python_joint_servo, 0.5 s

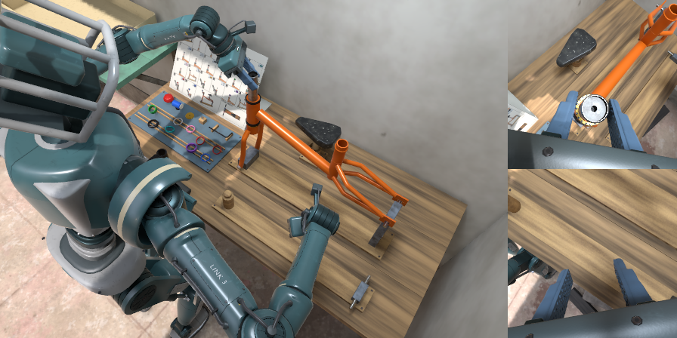R joints 88 107 -105 120 -85 57 -37, 317 -426 199, 26 26 -93, 71 -70 0, 54. L joints 84 9 -62 87 -107 82 14, 512 -100 413, 30 -50 -81, -86 -51 0, 38. Torso joints 399. Base. Camera -114 -582 1106, 45 35 -82, 61 -79 0
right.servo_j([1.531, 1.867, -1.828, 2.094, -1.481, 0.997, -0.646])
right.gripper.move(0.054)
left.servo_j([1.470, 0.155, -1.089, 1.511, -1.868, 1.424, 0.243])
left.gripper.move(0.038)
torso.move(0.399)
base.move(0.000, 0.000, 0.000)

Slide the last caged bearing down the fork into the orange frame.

left.servo_j([1.384, 0.186, -1.141, 1.559, -1.930, 1.352, 0.250])
left.gripper.move(0.032)
